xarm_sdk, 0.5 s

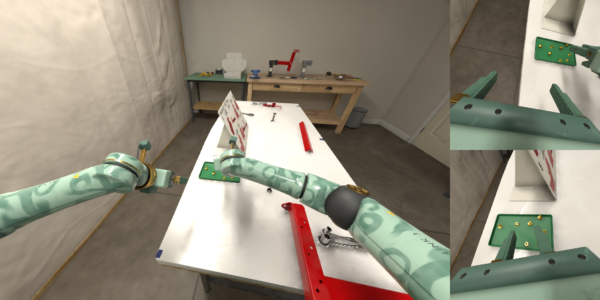R 687 -6 100, 76 9 -64, 13 -99 2, 38. L 551 197 147, 66 -14 -74, -20 -98 1, 110. Base. Head 0 35. Camera 179 0 530, 82 0 -57, 0 -100 0
right.set_servo_cartesian([686.8, -5.9, 100.3, 178.6, -49.9, 8.5])
right.set_gripper_position(293)
left.set_servo_cartesian([551.3, 197.2, 147.4, 179.1, -42.1, -10.9])
left.set_gripper_position(850)
base.move(0.0, 0.0, 0.0)
head.move(0.1, 35.1)

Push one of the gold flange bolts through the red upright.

right.set_servo_cartesian([751.0, -11.2, 53.4, 178.8, -50.3, 8.5])
left.set_servo_cartesian([551.3, 197.4, 147.3, 179.0, -42.1, -10.9])
base.move(0.2, 0.1, 0.0)
